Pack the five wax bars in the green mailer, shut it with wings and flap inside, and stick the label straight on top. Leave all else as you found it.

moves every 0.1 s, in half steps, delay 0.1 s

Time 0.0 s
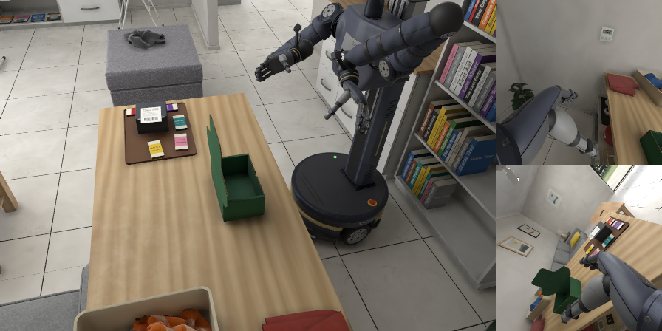C542 R526671574483503401403519517096t515488623i521606624m504606625r487607622l472604602e537713677 L577673499454570445432512572096t515512623i521394624m504394625r487393622l472396602e637598515

hold
R500496500 L500496500
R500484500e500484500 L500484500e500484500
R500468500e500466502 L500466500e498466500
R500454500e500456500 L502454502e502456500
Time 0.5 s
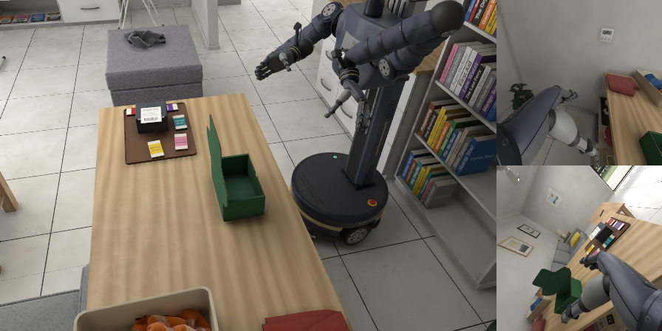C542 R526670574483503401403519517096t515488623i521606624m504606625r487607622l472604602e537712676 L577672498454570445432512572096t515512623i521394624m504394625r487393622l472396602e637596515

R500446502e497454494 L502446502e508456503
R500452500e498456496 L500452500e506458502
R502458500e500458498 L500458498e500458500
R500460500e500458500 L500460500e498458500
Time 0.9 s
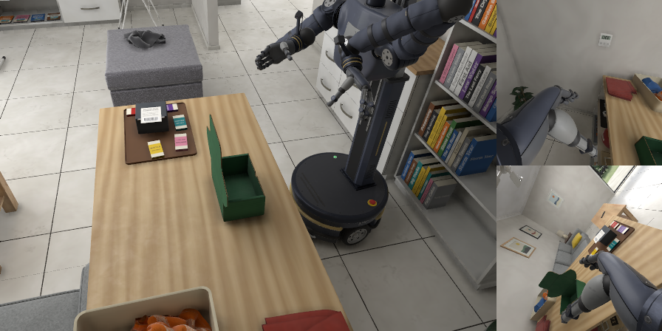C542 R526658574483503401403519517096t515488623i521606624m504606625r487607622l472604602e536702676 L578660499454570445432512572096t515512623i521394624m504394625r487393622l472396602e639587516

R500458500e500460500 L500460502e498458500
R500460500e500460500 L500460500e498460500
R500462500e502460502 L500460500e498460500
R500470500e503462506 L500468500e492462497
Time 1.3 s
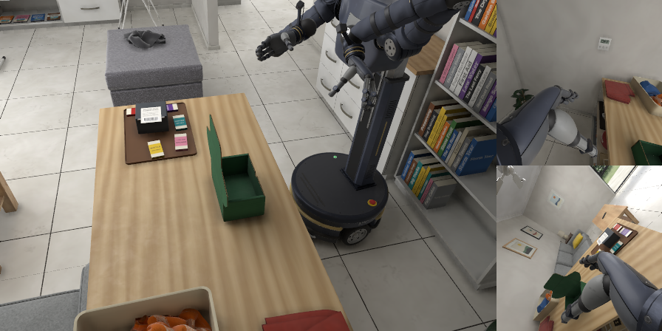C542 R526649574483503401403519517096t515488623i521606624m504606625r487607622l472604602e536693676 L577651499454570445432512572096t515512623i521394624m504394625r487393622l472396602e638578516

R500484500e503476508 L500484500e490474497
hold
hold
R500498500
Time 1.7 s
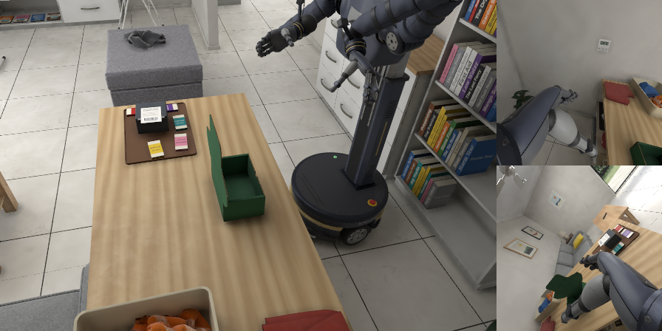C542 R526646574483503401403519517096t515488623i521606624m504606625r487607622l472604602e537687677 L577648499454570445432512572096t515512623i521394624m504394625r487393622l472396602e637572515

hold
hold
hold
L500502502504498500500
L502510502510496503500
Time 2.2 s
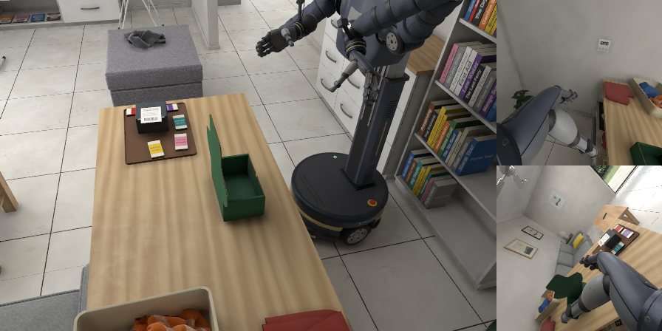C542 R526645574483503401403519517096t515488623i521606624m504606625r487607622l472604602e537687677 L577648499454570445432512572096t515512623i521394624m504394625r487393622l472396602e637572515

L504518502516494505500e511506493
L506524504521490508500e515506493
L507528511527488508500e519510490
L505534514535486511500e525514486
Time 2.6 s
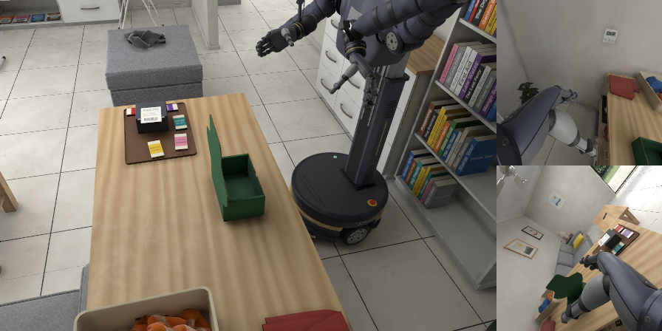C542 R526645574483503401403519517096t515488623i521606624m504606625r487607622l472604602e537687677 L578652499454574451428502569096t515512623i521394624m504394625r487393622l472396602e639573514

L500536520541482515500e527518484
L496538528547480520500e530522482
L491538535552478522500e534526479
L482532545558476527500e536532477
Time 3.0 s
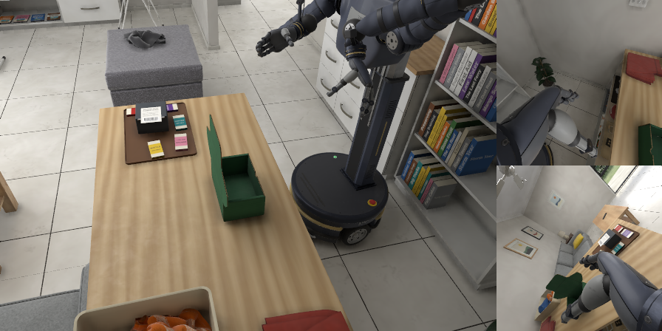C542 R526646574483503401403519517096t515488623i521606624m504606625r487607622l472604602e537687677 L578660505450581468421473555096t515512623i521394624m504394625r487393622l472396602e645577510

L472524552562474531500e536536477
L459512557567470534500e536540477
L447496558571466538500e536546475
L437478555575464542500e538550475
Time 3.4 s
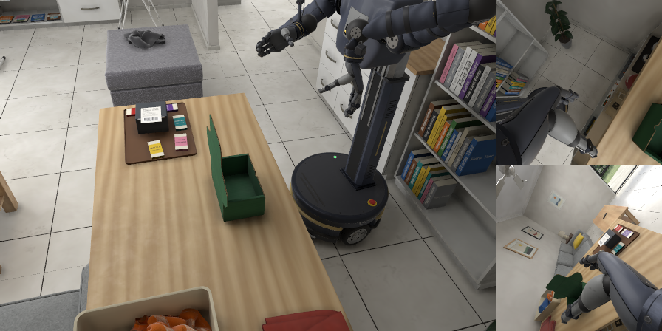C542 R526646574483503401403519517096t515488623i521606624m504606625r487607622l472604602e537687677 L571665517435576493424437517096t515512623i521394624m504394625r487393622l472396602e652585506

L428458548578460547500e536556475
L421436536582456549500e532566473
L416416517586452549500e528568474
L416402493588450549500e524570476
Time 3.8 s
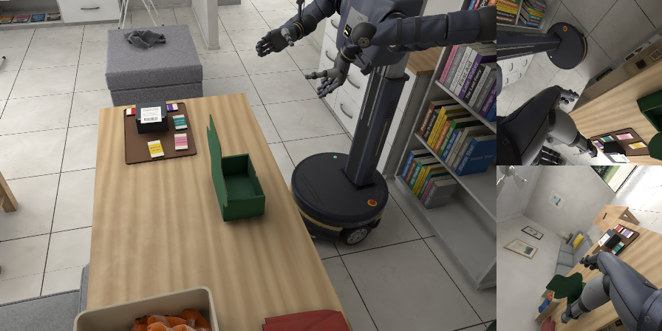C542 R526645574483503401403519517096t515488623i521606624m504606625r487607622l472604602e537687677 L555656527413548506454424454096t515512623i521394624m504394625r487393622l472396602e659596500

L421394463588446547500e518578475
L429392436593442544500e514580477
L441398411595442542500e506580480
L453410392591442542500e497584482
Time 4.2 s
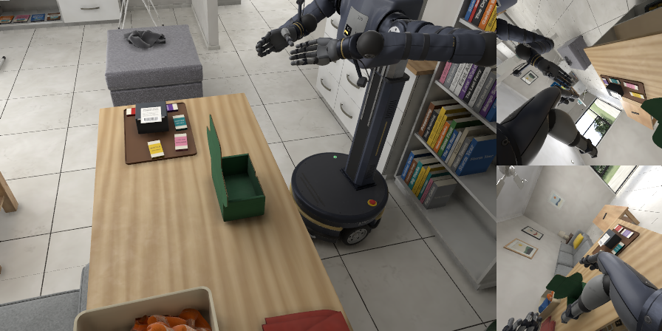C542 R526645574483503401403519517096t515488623i521606624m504606625r487607622l472604602e537687677 L537632520402516488507467406096t515512623i521394624m504394625r487393622l472396602e663611495

L466426383583444539500e489590483
L475452384576444532500
L481486390572446522500
L482516396572450508500e463586491
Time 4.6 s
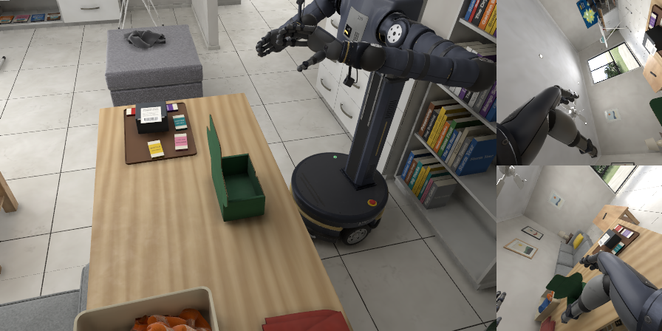C542 R526645574483503401403519517096t515488623i521606624m504606625r487607622l472604602e537687677 L530616493412508453547535419096t515512623i521394624m504394625r487393622l472396602e662629492

L486534399572458498500e456576494
L490544407571466492500e458558497
L492550421571472488500e456548498
L490554447570482484500e450542500
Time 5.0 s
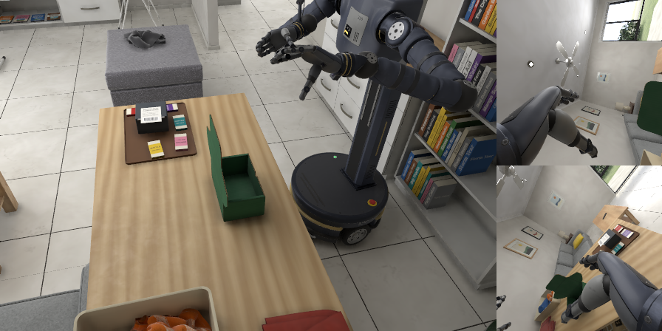C542 R526646574483503401403519517096t515488623i521606624m504606625r487607622l472604602e537687677 L528623470430539439566567467096t515512623i521394624m504394625r487393622l472396602e654644491

L486558475566492481500e454532500
R500500502 L482556501562500479500e452524500
L480552520560508479500e450522502
L483548537556514477500e452520504
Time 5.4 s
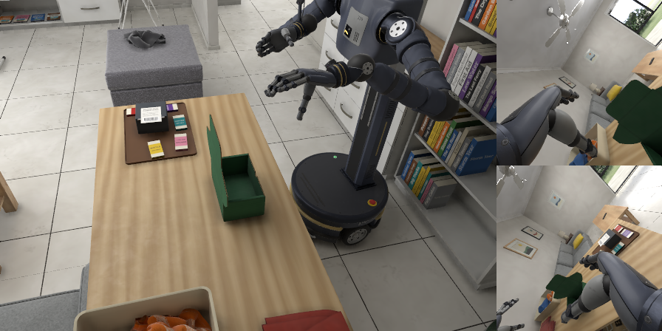C542 R526645574483503401403519517096t515488623i521606624m504606625r487607622l472604602e537687677 L525637464443574464577563507096t515512623i521394624m504394625r487393622l472396602e643652490

L488552545550520472500e453514504
L498562548543526467500e457512505
L506568547537530467500e461516507
L512562547531534468500
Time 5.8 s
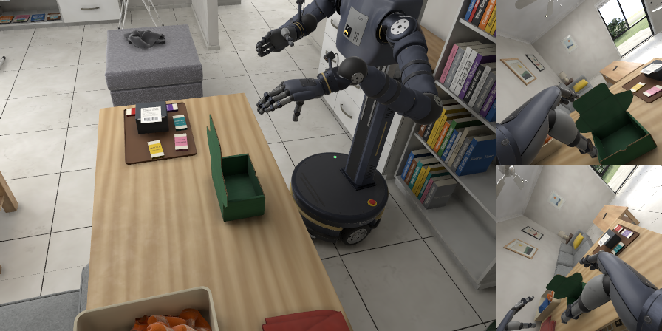C542 R526645574483503401403519517096t515488623i521606624m504606625r487607622l472604602e537687677 L523650475458591504590541516096t515512623i521394624m504394625r487393622l472396602e633655491

L516550545526534474500
L520538546524534478500
L520528544523532484500
L519518538521530488500
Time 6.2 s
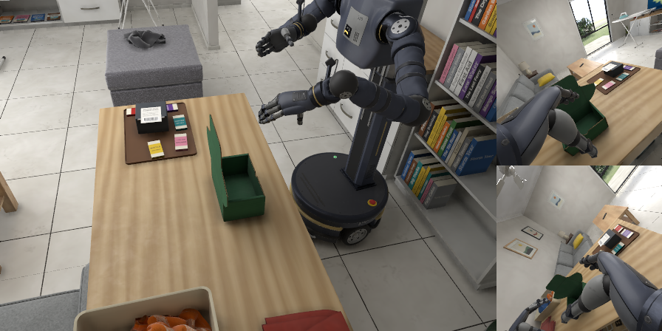C542 R526645574483503401403519517096t515488623i521606624m504606625r487607622l472604602e537687677 L528662487482593532598520498096t515512623i521394624m504394625r487393622l472396602e626658493

L517512532517528491500
L514506527515522493500
L512504521510518495500
L509502515508514497500
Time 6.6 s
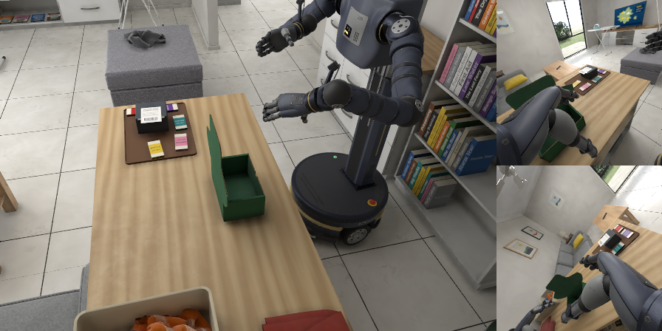C542 R526645574483503401403519517096t515488623i521606624m504606625r487607622l472604602e537687677 L532665494495589545597515481096t515512623i521394624m504394625r487393622l472396602e622659494

L505500508506508499500
L502500504
hold
hold
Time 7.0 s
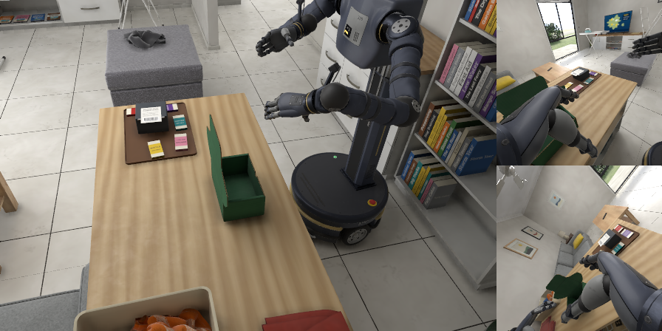C542 R526645574483503401403519517096t515488623i521606624m504606625r487607622l472604602e537687677 L533665497501586551595514474096t515512623i521394624m504394625r487393622l472396602e620660494

hold
B500500505
B500500518
L502500498 B500500535
R504500496 B500500550
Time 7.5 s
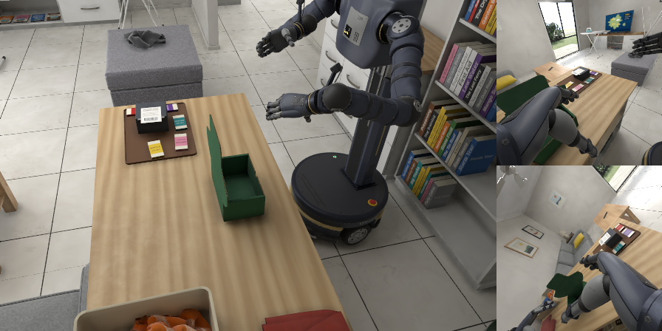C542 R527645572486503401403519515096t515488623i521606624m504606625r487607622l472604602e536687675 L536665495500586550596514476096t515512623i521394624m504394625r487393622l472396602e623660494

L506500497 B500500560
R502500496 B500500565
B500500565
B500500561
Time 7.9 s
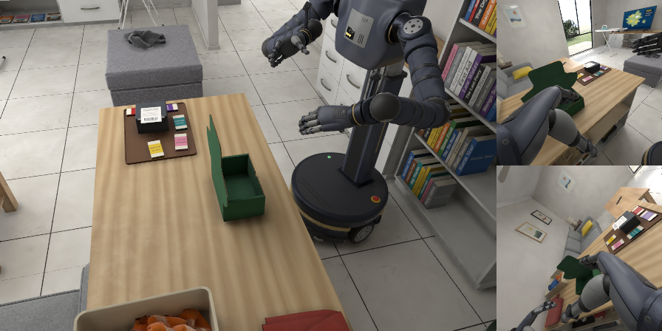C542 R539646554503503400402519498096t515488623i521606624m504606625r487607622l472604602e530687657 L561665480491586550599514493096t515512623i521394624m504394625r487393622l472396602e647660494

B500500552
B500500538
B500500521
R496500504 L496500502 B503500507
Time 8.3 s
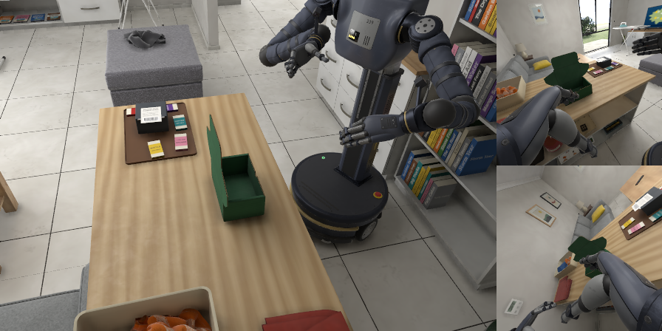C542 R552645539519503402403519482096t515488623i521606624m504606625r487607622l472604602e527687640 L586665470483586548599514509096t515512623i521394624m504394625r487393622l472396602e668660498

R496500506 L494500503 B511500500
B524500498
B537500499
R493504491 B548500500
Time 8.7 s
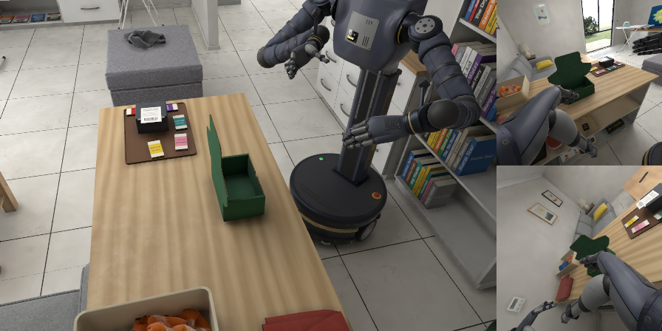C542 R550645537520503402404519481096t515488623i521606624m504606625r487607622l472604602e523687635 L584664467482586547598515510096t515512623i521394624m504394625r487393622l472396602e666660495

L495504494 B555500500
B560500500
B561500500
B558500500
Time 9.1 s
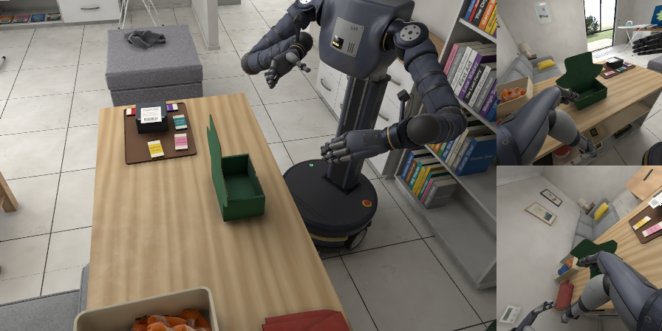C542 R531645520520503402404519481096t515488623i521606624m504606625r487607622l472604602e505687620 L566665451483586547598514510096t515512623i521394624m504394625r487393622l472396602e648660480

B553500500
B545500500
B534500500
B521500500
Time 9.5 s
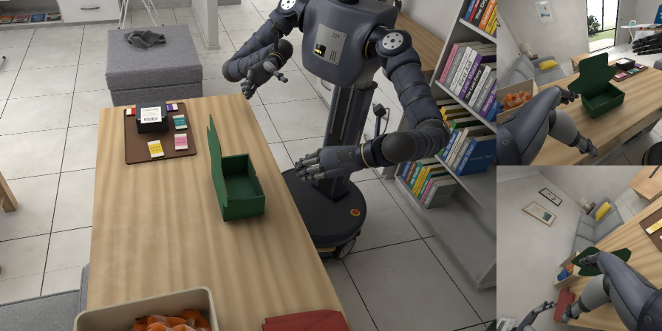C542 R515646506520503402404519481096t515488623i521606624m504606625r487607622l472604602e487687605 L550665437483586548599514510096t515512623i521394624m504394625r487393622l472396602e630660464

B508500502
B501500511
B499500527
L504500498 B499500544
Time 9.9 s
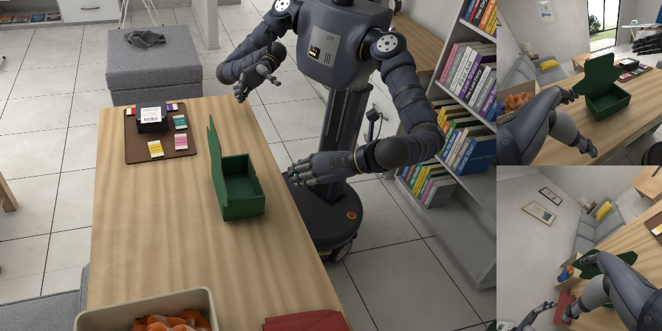C542 R510645500521503402404519480096t515488623i521606624m504606625r487607622l472604602e483687600 L546665432483586547598514511096t515512623i521394624m504394625r487393622l472396602e628660461

R502502494 L504502494 B500500556
B500500563
B500500564
L502498504 B500500558
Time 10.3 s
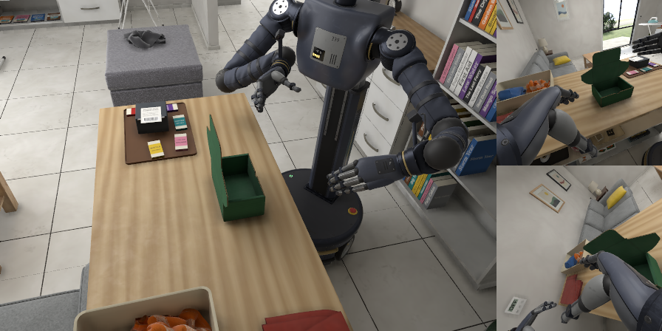C542 R526646488536503407408519465096t515488623i521606624m504606625r487607622l472604602e483687582 L573665426475586544595514526096t515512623i521394624m504394625r487393622l472396602e648660469

B500500548
L496500502 B500500533
R496500500 B500500515
R494500501 L494500500
